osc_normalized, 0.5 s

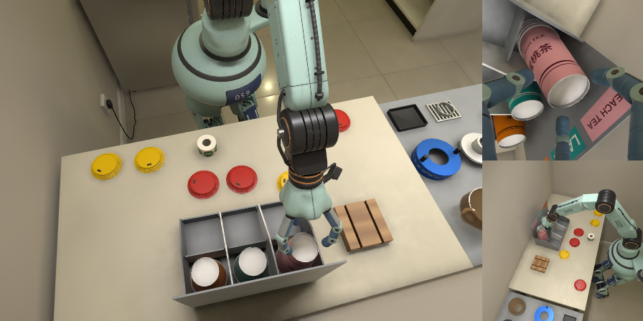R 579 -226 210, 41 -17 -90, 82 -37 44, 72, tips 0 -44 146, 38 22 147, -38 22 146. Base. Camera 637 -426 823, -39 28 -88, 58 82 0

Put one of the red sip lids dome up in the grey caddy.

[0.002, -0.004, 0.269, 0.000, 0.000, 0.000, -0.02, 0.000, 0.000, 0.000, 0.000, 0.000, 0.000, 0.000, 0.000, 0.000, 0.000, 0.000, 0.000]
